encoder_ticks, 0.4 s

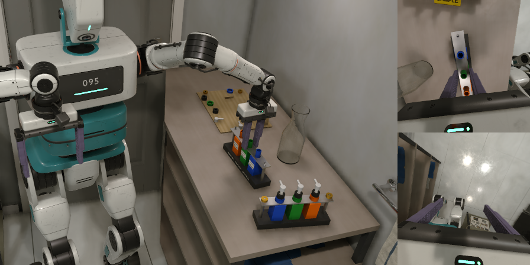R joints 121 47 -91 122 -61 97 -104, 332 -168 257, 0 0 -100, 0 -100 0, 128. L joints 122 -1 115 113 66 58 -103, 299 513 101, 0 0 -100, -9 -100 0, 33. Torso joints 327. Base. Camera 1310 -381 1088, -67 45 -58, 49 87 10
3420,2578,1011,3430,1355,3149,870,128,3437,2039,3356,3339,2797,2705,871,33,327,0,0,2048

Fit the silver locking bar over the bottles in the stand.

3421,2575,1011,3428,1356,3149,871,128,3435,2042,3358,3337,2798,2705,870,48,327,0,0,2048
